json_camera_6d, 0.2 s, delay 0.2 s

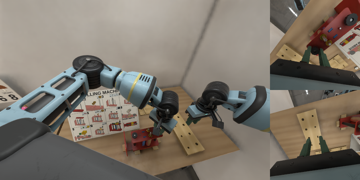R 297 167 472, -1 75 66, -98 14 -17, 28. L 122 206 466, -1 76 65, -70 -47 54, 26. Base. Camera 616, 0 -76 -65
{"right": {"position": [0.297, 0.167, 0.472], "rotation": [0.215, 0.646, -0.733, -0.977, 0.136, -0.166], "gripper": 0.028}, "left": {"position": [0.122, 0.206, 0.466], "rotation": [-0.715, 0.450, -0.536, -0.699, -0.466, 0.542], "gripper": 0.026}, "base": [0.000, 0.000, 0.000]}

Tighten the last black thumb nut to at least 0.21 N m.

{"right": {"position": [0.297, 0.167, 0.472], "rotation": [0.215, 0.646, -0.733, -0.977, 0.136, -0.166], "gripper": 0.028}, "left": {"position": [0.123, 0.206, 0.468], "rotation": [-0.999, -0.035, 0.028, 0.044, -0.645, 0.763], "gripper": 0.016}, "base": [0.000, 0.000, 0.000]}
